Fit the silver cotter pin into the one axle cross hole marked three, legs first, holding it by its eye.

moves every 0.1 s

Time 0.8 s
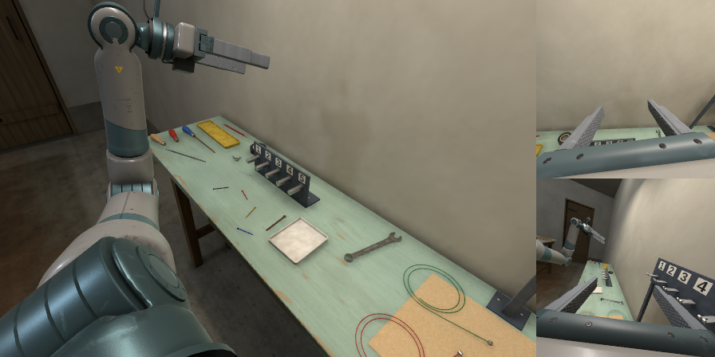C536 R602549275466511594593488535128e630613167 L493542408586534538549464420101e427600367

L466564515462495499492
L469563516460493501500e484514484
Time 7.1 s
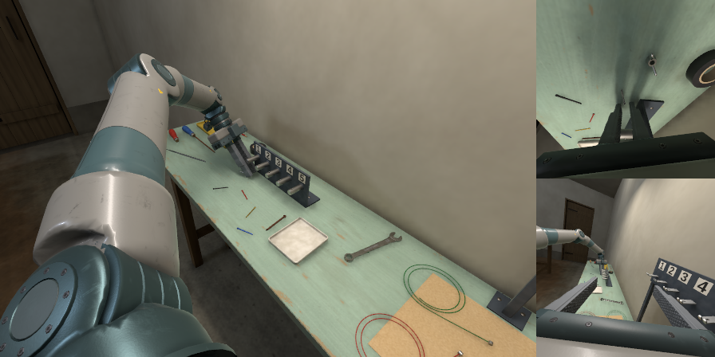C536 R602549275466511594593488535128e630613167 L489633437549582469553500584018e442543381

hold
L500499498500500500482
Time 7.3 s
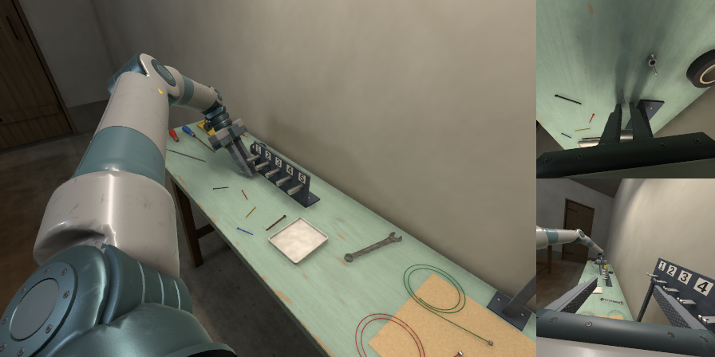C536 R602549275467511594593488535128e630613167 L489633437549582469553500584018e442543381

hold
L500499499
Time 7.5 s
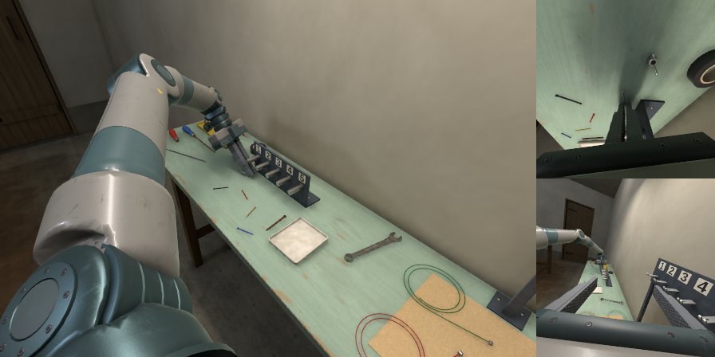C536 R602549275467511594593488535128e631613167 L489633437549582470553499585004e442543381

hold
hold
